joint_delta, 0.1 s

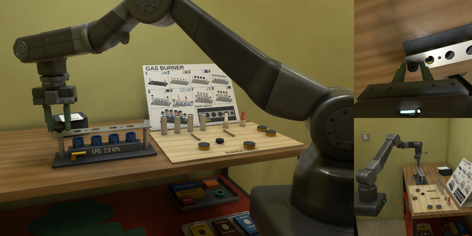R joints -68 64 33 0 82 64, 385 644 109, 0 0 -100, 7 -100 0, 39. Torso joints 435. Base. Camera -409 337 325, 97 -6 -24, -6 -100 -1

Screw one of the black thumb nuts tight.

R500500500501500247500 B500500500
